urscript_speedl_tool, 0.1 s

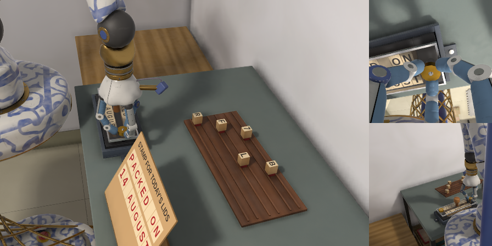R -124 638 812, 0 100 1, -49 1 -87, 20, tips 0 -18 146, 17 6 145, -14 11 146. Base. Camera 1499, 2 61 80, 100 -3 0

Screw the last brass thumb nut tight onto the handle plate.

speedl(in_tool([0.000, 0.000, 0.000, 0.01, 0.00, 0.81]), a=5)
rq_move(247)
set_thumb([0.000, 0.014, -0.009])
set_index([-0.013, 0.001, -0.007])
set_middle([0.006, -0.014, -0.007])
set_base([0.000, 0.000, 0.00])
